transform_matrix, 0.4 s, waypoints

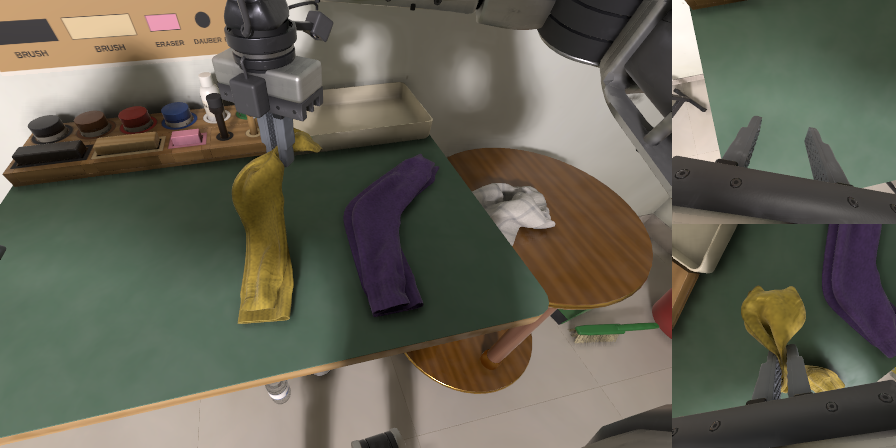R 480 -41 891, 0 0 -100, -67 -74 1, 9. L 406 292 893, 36 -12 -93, -45 -89 -5, 52. Base. Head -15 48. Camera 116 -20 1149, 65 -17 -74, -26 -97 0
right matrix: 0.744 -0.669 -0.005 0.480 -0.669 -0.744 -0.004 -0.041 -0.001 0.006 -1.000 0.891; gripper: 0.009
left matrix: 0.820 -0.446 0.359 0.406 -0.432 -0.893 -0.124 0.292 0.376 -0.054 -0.925 0.893; gripper: 0.052
base: 0.000 0.000 0.000
head: -0.261 0.839

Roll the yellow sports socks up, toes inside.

right matrix: 0.837 -0.548 -0.003 0.478 -0.548 -0.837 -0.005 -0.042 0.000 0.006 -1.000 0.913; gripper: 0.008
left matrix: 0.684 -0.500 0.532 0.452 -0.495 -0.853 -0.166 0.270 0.537 -0.150 -0.830 0.903
